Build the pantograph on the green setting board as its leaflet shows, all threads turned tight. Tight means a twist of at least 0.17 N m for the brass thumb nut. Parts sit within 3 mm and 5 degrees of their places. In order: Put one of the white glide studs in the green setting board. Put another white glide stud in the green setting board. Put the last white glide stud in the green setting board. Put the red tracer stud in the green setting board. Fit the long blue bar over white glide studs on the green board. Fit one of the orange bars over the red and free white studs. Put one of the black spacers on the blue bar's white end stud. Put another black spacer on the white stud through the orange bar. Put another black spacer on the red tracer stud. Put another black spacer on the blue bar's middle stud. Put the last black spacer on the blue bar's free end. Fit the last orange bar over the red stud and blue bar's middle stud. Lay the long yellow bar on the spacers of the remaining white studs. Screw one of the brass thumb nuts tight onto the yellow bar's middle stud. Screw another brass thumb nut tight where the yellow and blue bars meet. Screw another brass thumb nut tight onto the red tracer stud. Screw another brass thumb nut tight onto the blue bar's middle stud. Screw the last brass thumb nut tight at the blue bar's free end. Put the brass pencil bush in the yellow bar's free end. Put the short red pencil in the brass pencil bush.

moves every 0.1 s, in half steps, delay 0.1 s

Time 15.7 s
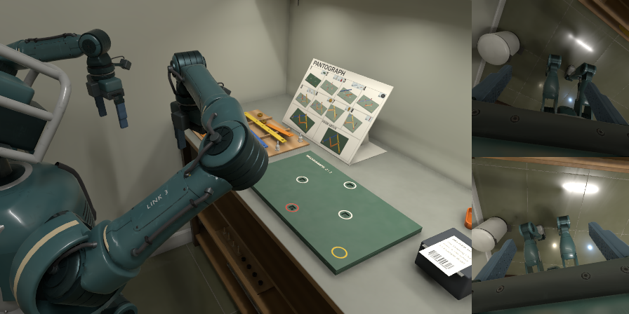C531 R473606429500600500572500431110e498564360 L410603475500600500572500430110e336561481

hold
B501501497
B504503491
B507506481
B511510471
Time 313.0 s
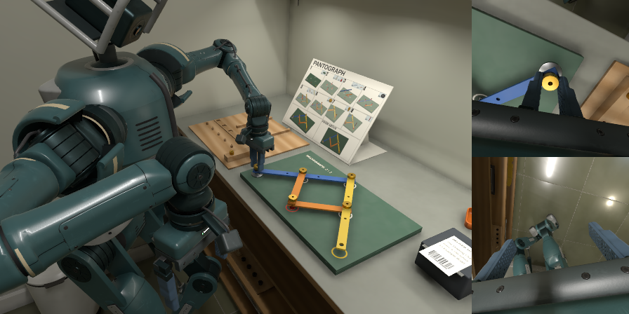C531 R483612344500600501443500418110e422565300 L514656490500600500449500586023e486577557

L502500500500616498500
L502500500500614498500
L502500500500616500500
L502500500500614500500
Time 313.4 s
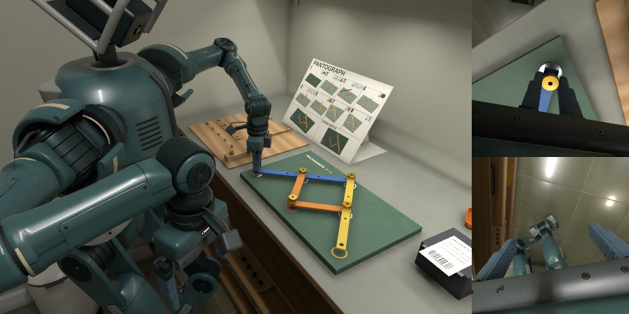C531 R483612344500600501443500418110e422565300 L514656491500600500534500594023e487576557

L502500500500606500500
L502500500500566500500
L500500500500524500500
hold
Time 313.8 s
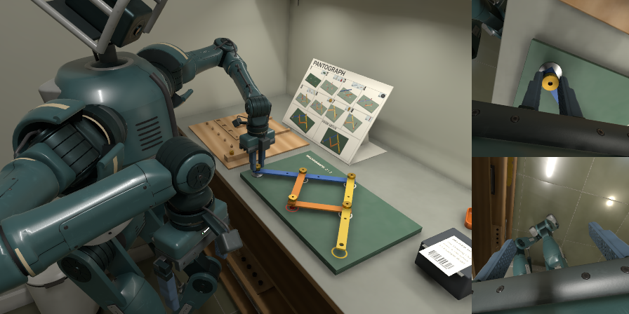C531 R483612344500600501443500418110e422565300 L514656491500600500582500557023e487576557

hold
L500500500500500500510
hold
hold
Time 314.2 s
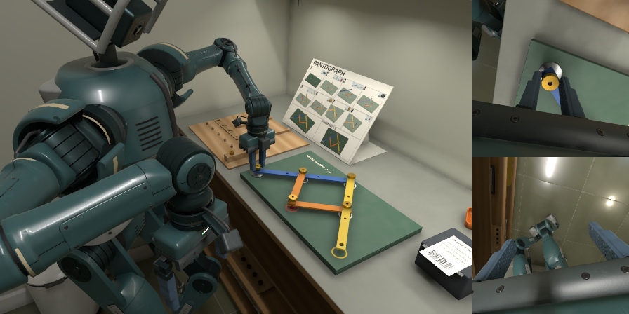C531 R483612344500600501443500418110e422565300 L514656491500600500582500557032e487576557

hold
L500500500500492500500
L500500500500452500500e504492499
L500500500500408500500
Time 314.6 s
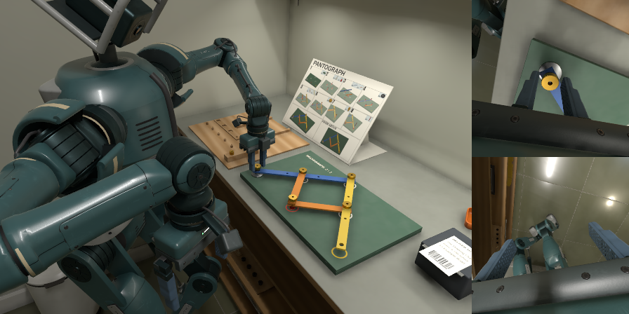C531 R483612344500600501443500418110e422565300 L514656491500600500573500569033e487576557

L502500498500388498500
L500500500500384500500
L500500500500384500500
L500500500500384500500
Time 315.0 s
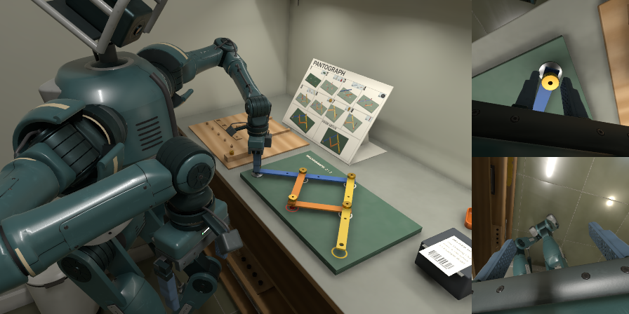C531 R483612344500600501443500418110e422565300 L514656491500600500506500600033e487576557

L500500500500384500500
L500500500500386500500
L500500500500384500500e500498502
L500500500500384500500
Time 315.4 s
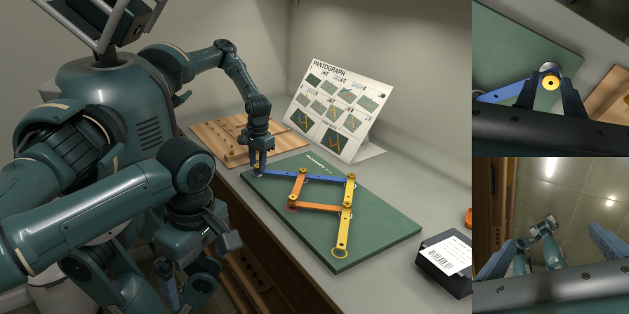C531 R483612344500600501443500418110e422565300 L514656491500600500427500568033e487577557

L500500500500384500500
L500500500500384500500
L500500502500386500500
L500500500500384500500
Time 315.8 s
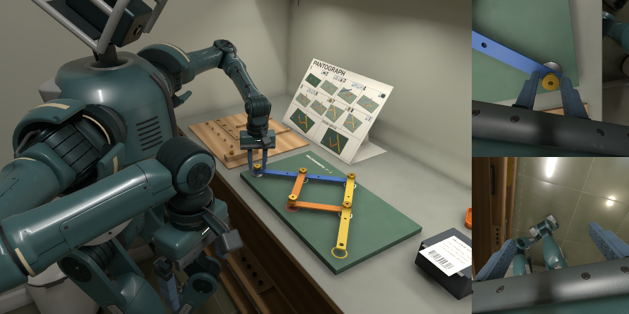C531 R483612344500600501443500418110e422565300 L514656491500600500403500476033e486578557

L500500500500384500500e502496500
L500500500500384500500
L500500500500384500500
L500500500500386500500
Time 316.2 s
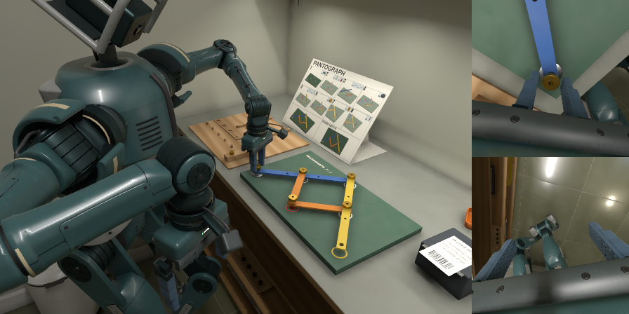C531 R483612344500600501443500418110e422565300 L514656491500600500447501415033e486578557

L500500500498386500500
L500500500498384500500
L500500500500384500500
L500500500500384500500e502498498
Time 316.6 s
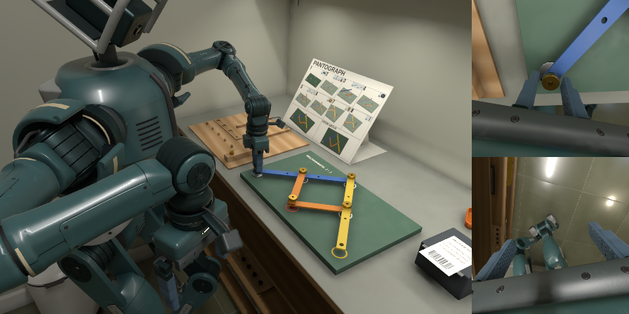C531 R483612344500600501443500418110e422565300 L514656491500600500531500405033e486579557

L500500500500384500500
L500500500500384500500
L500500500500384500500
L500500500500392500466
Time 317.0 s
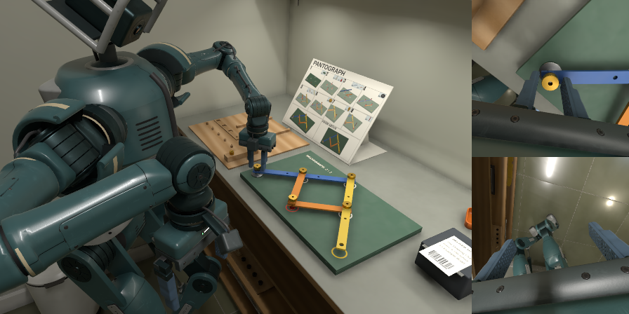C531 R483612344500600501443500418110e422565300 L514656491500600500593500464033e486579557

L500500500500434500500
L500500500500476500500
hold
L500500500500508500500
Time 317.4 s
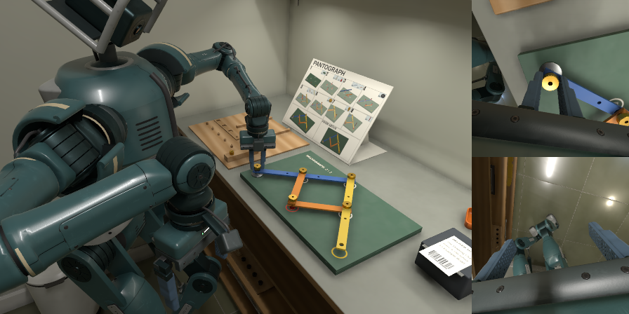C531 R483612344500600501443500418110e422565300 L514656491500600500600500504024e486580557

L500500500500550500500
L500500500500594500500e502494500
L500500500500612500500
L500500500500616500500
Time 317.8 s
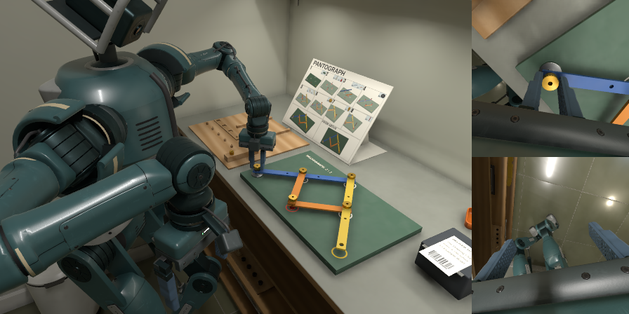C531 R483612344500600501443500418110e422565300 L514656491500600500585500448023e486579557

L500500500500616500500
L500500500500616500500e502496498
L500500500500616500500
L500500500500616500500
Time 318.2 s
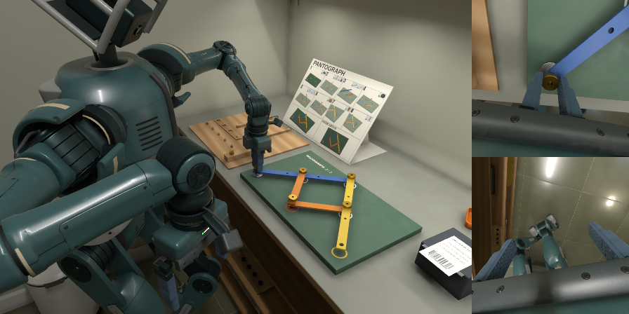C531 R483612344500600501443500418110e422565300 L514656491500600500525500403023e486579557

L500500500500616500500
L500500500500614500500e504490499
L500500500500614500500
L500500502500616500500
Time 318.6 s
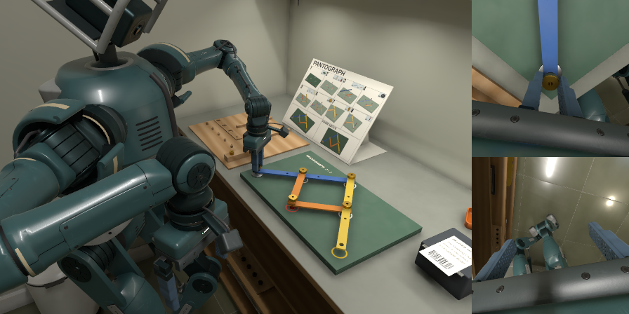C531 R483612344500600501443500418110e422565300 L514656490500600500441500419023e487578557

L500500502500616500500
L500500502500616500500
L500500502500614500500
L500500502502616500500
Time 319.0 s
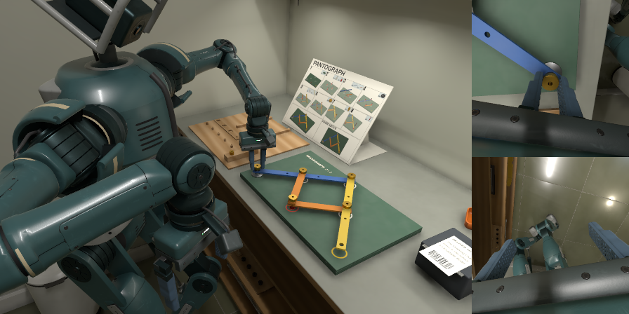C531 R483612344500600501443500418110e422565300 L514656490500600500400500504023e486578557

L500500502502616500500
L502500502500616500500e504490499
L502500502500618500500
L502500502500616500500
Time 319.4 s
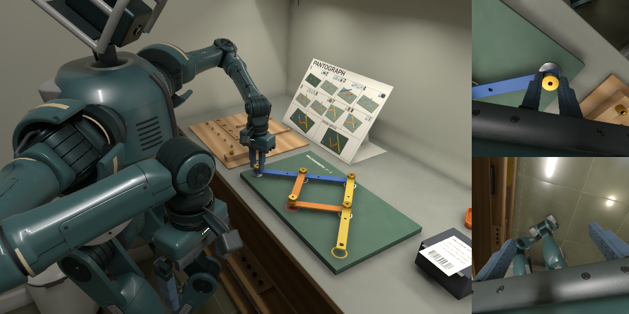C531 R483612344500600501443500418110e422565300 L514656490500600500431500573023e487577557

L502500500500616498500
L502500500500616498500
L502500500500616500500
L502500500500614500500
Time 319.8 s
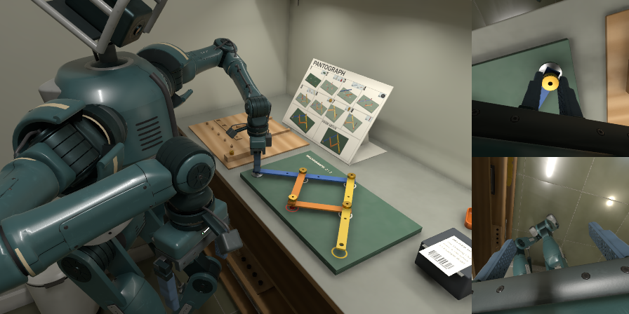C531 R483612344500600501443500418110e422565300 L514656491500600500512500599023e487577557

L502500500500618500500e504494499
L502500500500610500500
L502500500500568500500
hold
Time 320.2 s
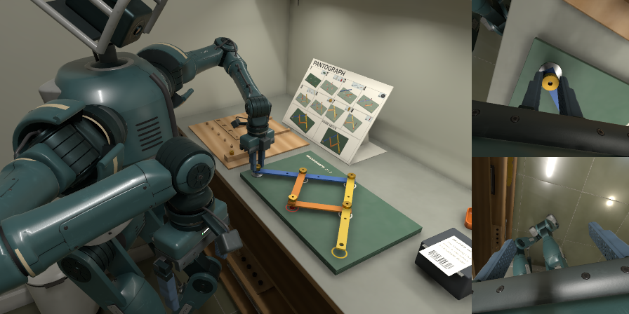C531 R483612344500600501443500418110e422565300 L514656491500600500580500560023e487576557

hold
L500500500500500500500
L500500500500500500510
hold
hold
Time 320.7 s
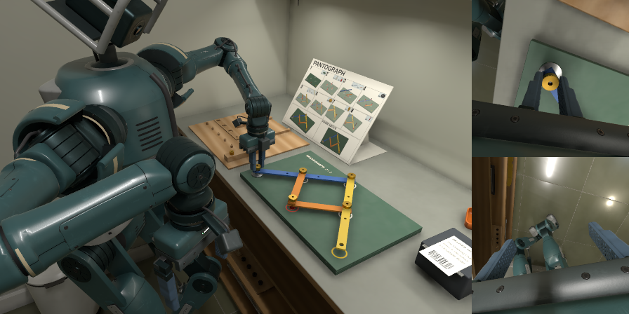C531 R483612344500600501443500418110e422565300 L514656491500600500583500556023e487576557

hold
L500500498500492500500
L500500500500454500500
L500500500500412500500
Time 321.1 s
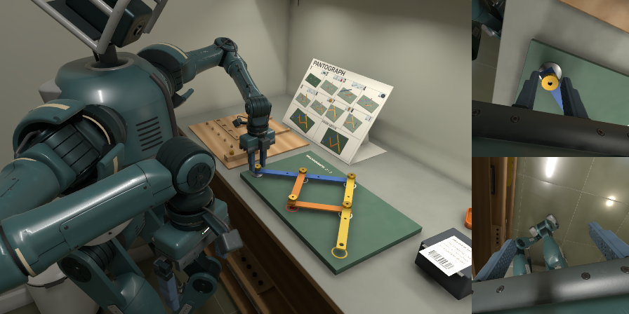C531 R483612344500600501443500418110e422565300 L514656491500600500581500558033e488576556

L500500500500394500500
L500500500500390500500e500496502
L500500500500388500500
L500500500500390498500
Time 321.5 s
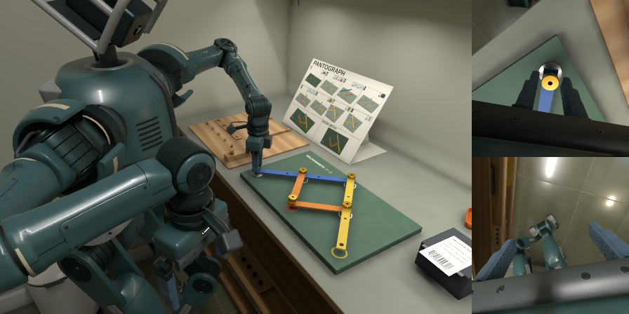C531 R483612344500600501443500418110e422565300 L514656491500600500521500598033e487576557

L500500500500390500500
L500500500500390500500
L500500500500390500500
L500500500500390500500
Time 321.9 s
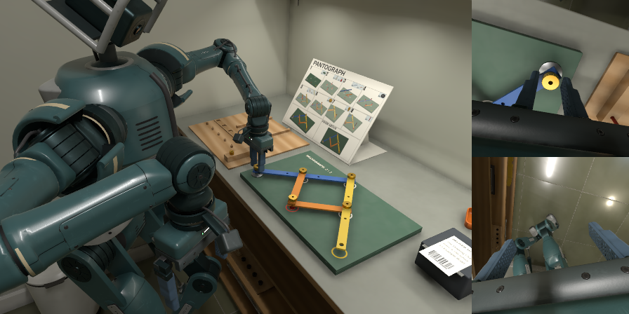C531 R483612344500600501443500418110e422565300 L514656491500600500441500581033e487577557

L500500502500392500500e502496498
L502500500500390500500
L500500498500390500500
L498502500500388502500
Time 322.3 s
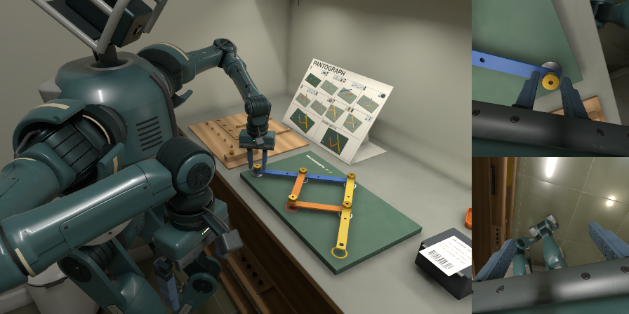C531 R483612344500600501443500418110e422565300 L514656491501600500401501511033e487577557

L500500500500390500500
L500500502500390500500
L500500500500390500500
L500500500500388500500
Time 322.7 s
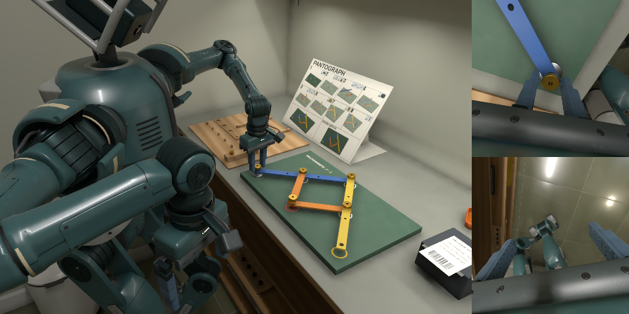C531 R483612344500600501443500418110e422565300 L514656491500600500425500434033e486578557

L500500500500390500500e502498498
L500500500500390500500
L500500498500390500500
L500500500500390500500
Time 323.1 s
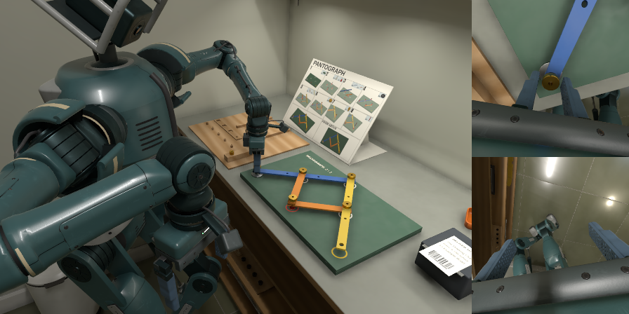C531 R483612344500600501443500418110e422565300 L514656491500600500500500400033e486578557

L502500500500390500500
L500500502500388500500
L500500500500392500500e500496502
L500500500500398500466
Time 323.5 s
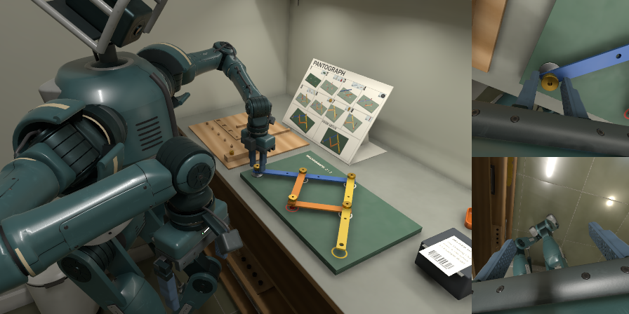C531 R483612344500600501443500418110e422565300 L514656491500600500574500433033e486580557

L500500500500436498500
L498500500500476500500
hold
L500500500500508500500
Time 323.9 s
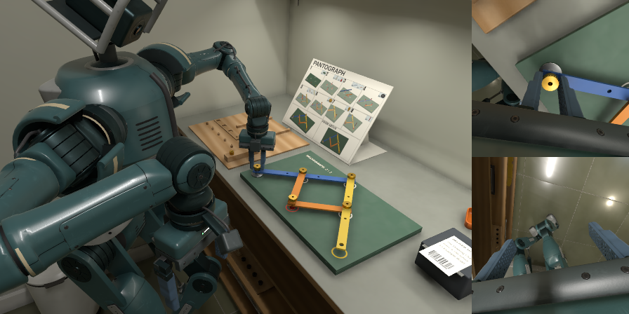C531 R483612344500600501443500418110e422565300 L514656491500600500597500477024e486579557

L500500500500546500500
L500500500500588500500
L500500500500606500500
L500500500500610500500
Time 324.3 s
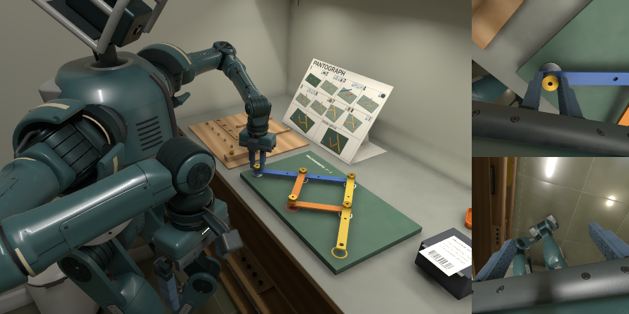C531 R483612344500600501443500418110e422565300 L514656491500600500578500437023e486579557

L500500500500608500500e502494500
L500500500500608500500
L500500500500608500500
L500500500500610500500
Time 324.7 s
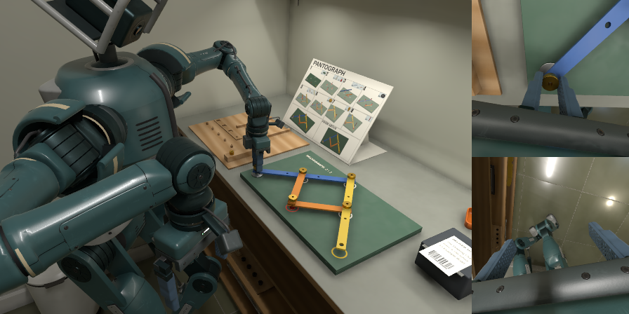C531 R483612344500600501443500418110e422565300 L514656491500600500517500401023e486579557

L500500500500610500500
L500500502500610500500e502490500
L500500502500610500500
L500500502500608500500
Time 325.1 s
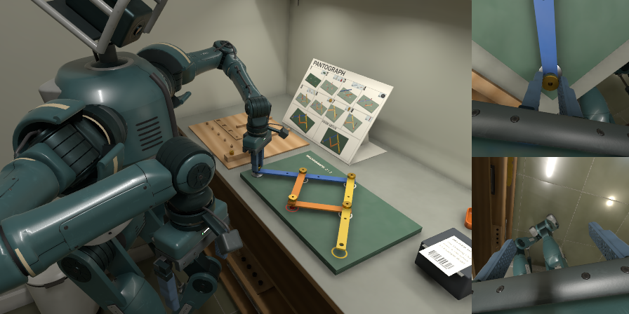C531 R483612344500600501443500418110e422565300 L514656490500600500438500421023e487578557

L500500502500610500500
L500500502500610500500
L500500502502608500500
L500500502502608500500
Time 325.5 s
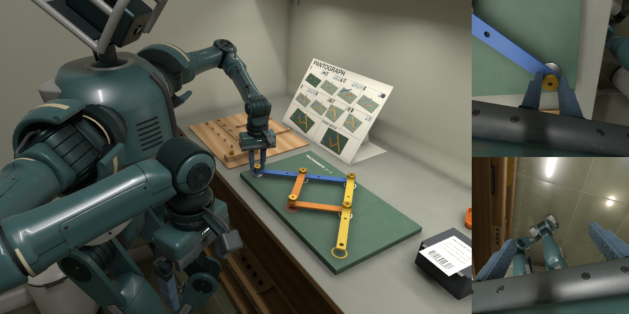C531 R483612344500600501443500418110e422565300 L514656490500600500400500492023e487578557

L502500502500608500500
L502500502500610500500e502492500
L502500502500610500500
L502500502500612498500
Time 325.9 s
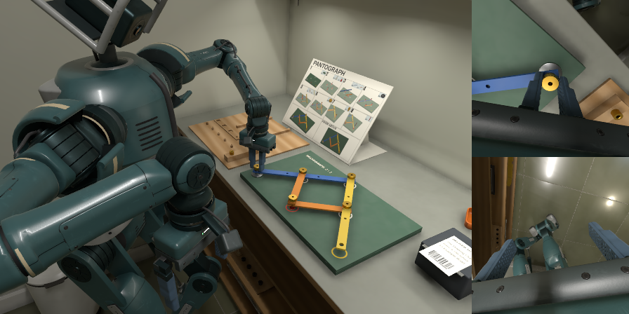C531 R483612344500600501443500418110e422565300 L514656490500600500425500567024e487577557

L498500500500610500500
L498500500500604500500
L498500500500566500500
L498500500500524500500
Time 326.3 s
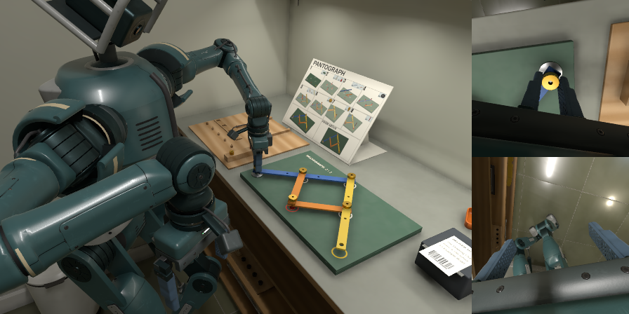C531 R483612344500600501443500418110e422565300 L514656491500600500497500600024e487577557

hold
hold
L500500500500500500511
hold
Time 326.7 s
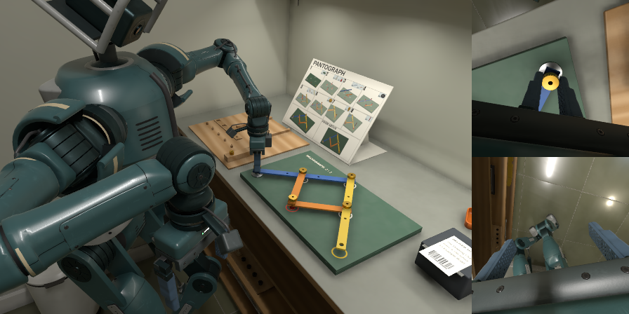C531 R483612344500600501443500418110e422565300 L514656491500600500507500600023e487577557

hold
hold
hold
hold
L500478500
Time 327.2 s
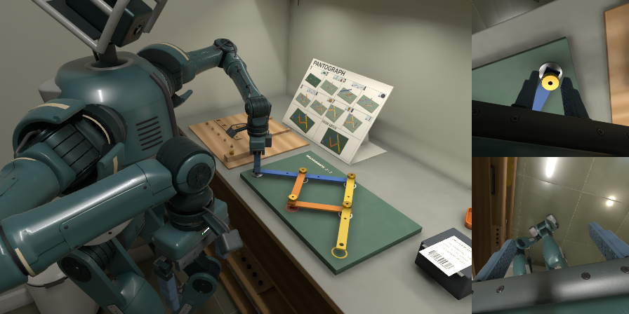C531 R483612344500600501443500418110e422565300 L514656491500600500507500600034e487577557

L499456506500498500492
L495454532500484500500
L490464563500470500500
L484478587500458500500
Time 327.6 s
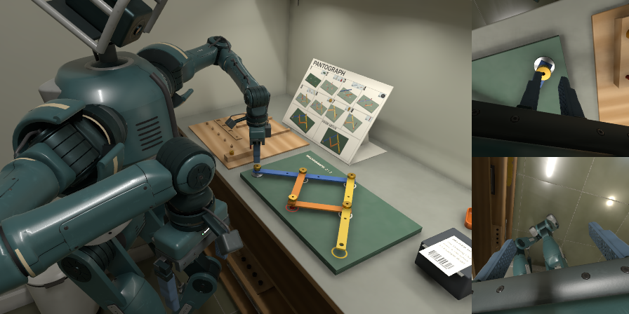C531 R483612344500600501443500418110e422565300 L514648495500600500499500600026e482575559

L474492599500452500500
L453504592500452502500e371504522
L433510577502458502500e371508512
L429518552502466500500e391502501
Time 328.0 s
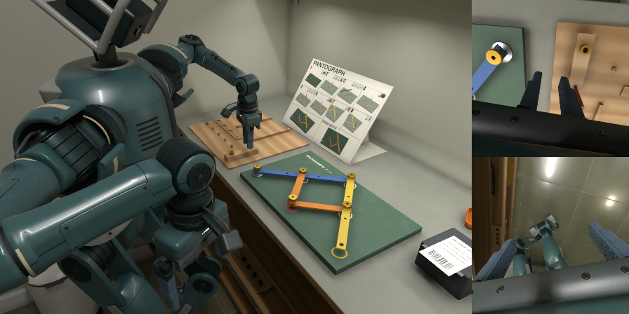C531 R483612344500600501443500418110e422565300 L505647516500600500465500594026e456575567

L436526533502474500500e416498495
L453528515500484500500e448494494
L473524504500492500500e478494497
L488516500e496498499
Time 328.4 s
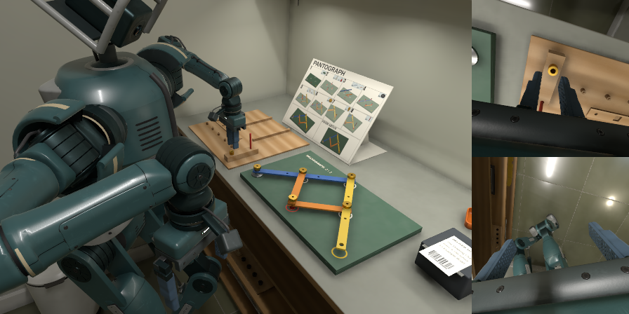C531 R483612344500600501443500418110e422565300 L493652522500600500449500586026e437575566

hold
hold
hold
L500516500
L500530500
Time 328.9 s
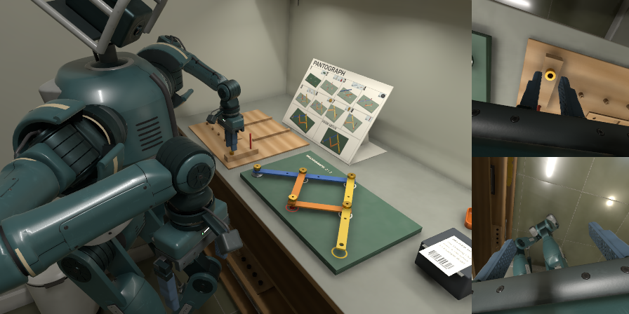C531 R483612344500600501443500418110e422565300 L492654522500600501449500586026e436574566

L500528500
L500518500
L500510500
L500504500
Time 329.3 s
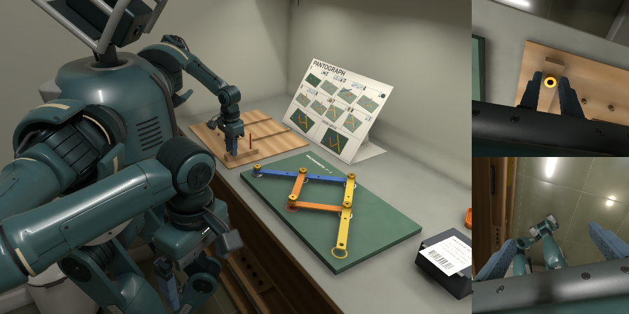C531 R483612344500600501443500418110e422565300 L492659522500600501449499586026e440574566

hold
hold
L500500500500500500473
hold
hold
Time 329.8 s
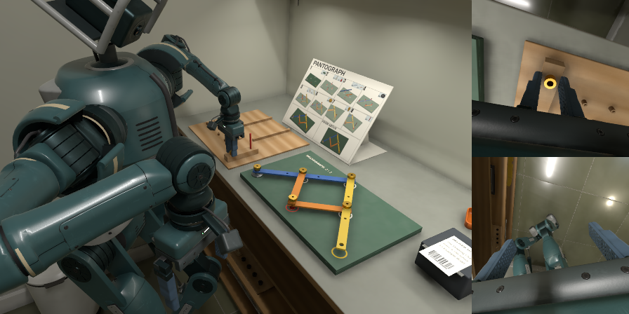C531 R483612344500600501443500418110e422565300 L492660522500600501449499586022e440574566

hold
hold
hold
L500486500
L500462500
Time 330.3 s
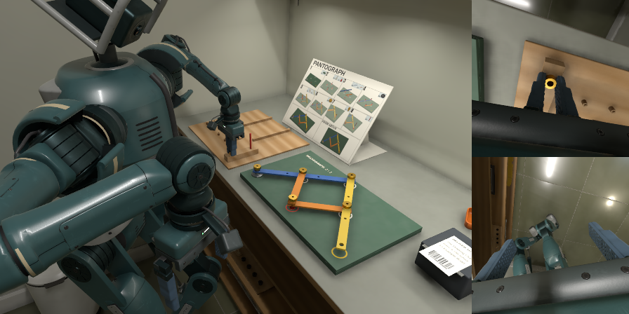C531 R483612344500600501443500418110e422565300 L492660522500600501449499586016e440574566

L516450486500496500500e500508500
L547450461500492500500e560514505
L569460434500486500500e619506504
L571474410500482502500e653498491
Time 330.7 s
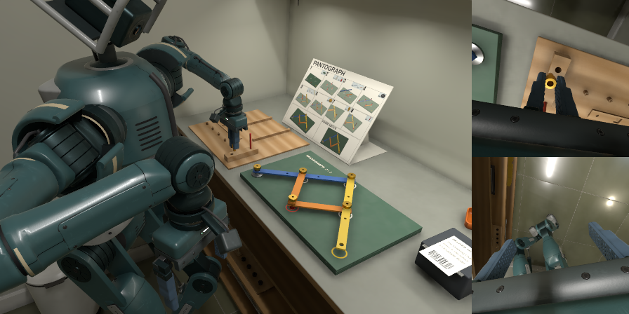C531 R483612344500600501443500418110e422565300 L497650518500600501446500584016e443575567

L559482392500480500500
L549486382502480500500
L543490377500478500500
L547494380498478500500e643486415
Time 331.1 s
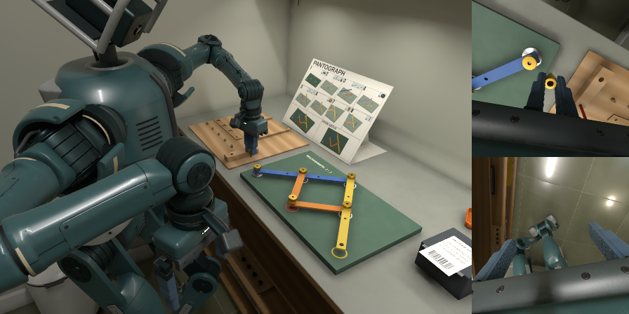C531 R483612344500600500443500418110e422565300 L510645495500600501435499576016e479574561

L554496385498478500500e622486404
L560496386498478498500e607490395
L564498387500478498500
L564500387498478500500
